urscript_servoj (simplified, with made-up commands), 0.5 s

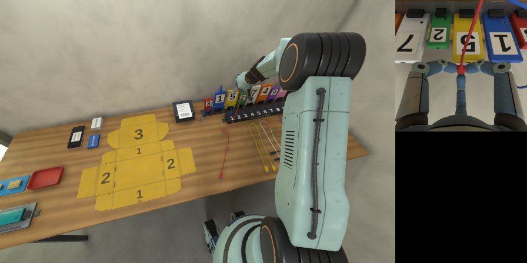R joints 20 38 84 42 21 -114, 669 -197 955, 58 0 -81, 41 86 29, 15, tips 0 -16 133, 14 9 132, -12 7 131. Torso joints 270. Base. Camera 43 192 1509, 56 -14 -82, -24 -97 0
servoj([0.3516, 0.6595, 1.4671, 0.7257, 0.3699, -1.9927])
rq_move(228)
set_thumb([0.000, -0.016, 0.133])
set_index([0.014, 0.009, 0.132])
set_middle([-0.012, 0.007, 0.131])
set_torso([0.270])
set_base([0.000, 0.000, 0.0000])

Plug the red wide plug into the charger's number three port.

servoj([0.3470, 0.6900, 1.4469, 0.6900, 0.3680, -1.9607])
rq_move(255)
set_thumb([0.000, -0.013, 0.131])
set_index([0.012, 0.007, 0.131])
set_middle([-0.011, 0.007, 0.130])
set_base([0.000, 0.000, -0.0001])
